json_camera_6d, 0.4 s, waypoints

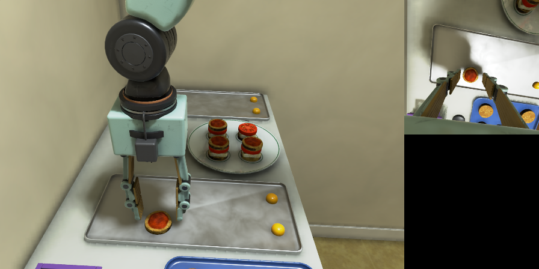R -89 149 618, -2 83 56, 100 2 0, 72. Camera 521, 3 -83 -55
{"arm": {"position": [-0.089, 0.149, 0.618], "rotation": [0.014, -0.565, 0.825, 1.000, 0.021, -0.003], "gripper": 0.072}}

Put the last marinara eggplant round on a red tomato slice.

{"arm": {"position": [-0.092, 0.171, 0.628], "rotation": [0.014, -0.553, 0.833, 0.999, 0.033, 0.006], "gripper": 0.072}}
